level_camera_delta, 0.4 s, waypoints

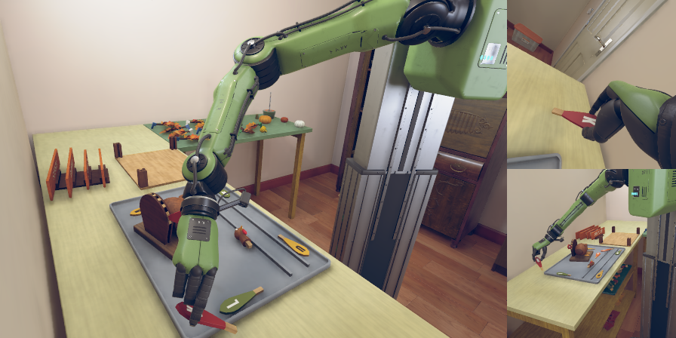R -68 372 336, -13 95 -27, 16 -25 -95, 16, tips 15 25 124, 15 68 125, 7 45 63, -11 43 56. Base. Camera 495, 2 37 93, 100 -6 0

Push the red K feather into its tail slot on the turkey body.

R482453484472448527485t502524492i503476492m500500500r500500500
